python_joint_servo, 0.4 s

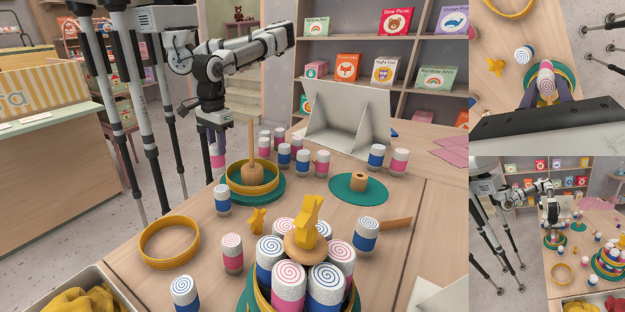R joints -33 99 92 128 84 83 5, 565 -193 946, 1 0 -100, -99 16 -1, 33. Torso joints 674. Base. Camera 1026 -643 1274, -58 66 -49, 77 63 -6
arm.servo_j([-0.582, 1.732, 1.605, 2.240, 1.471, 1.447, 0.083])
arm.gripper.move(0.033)
torso.move(0.674)
base.move(0.000, 0.000, 0.000)

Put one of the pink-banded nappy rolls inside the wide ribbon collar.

arm.servo_j([-0.633, 1.762, 1.580, 2.202, 1.426, 1.455, -0.138])
arm.gripper.move(0.030)
